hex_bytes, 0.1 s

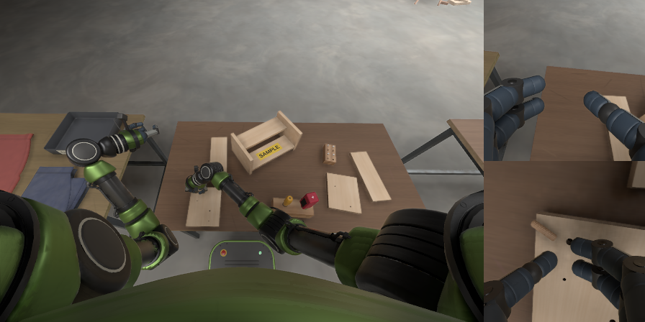R -229 857 313, -17 99 3, 97 16 20, 12, tips 0 -15 145, 12 14 147, -12 14 147. L -367 530 453, 0 51 86, 100 0 0, 35, tips 0 27 146, 12 -26 147, -12 -26 147. Base. Head 0 60. Camera 909, 0 87 50, 100 0 0

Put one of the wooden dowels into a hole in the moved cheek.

8047F67C2800800800E69800800800800800800800800800800800800800800800B7E800800800800800800800800800800800800800800
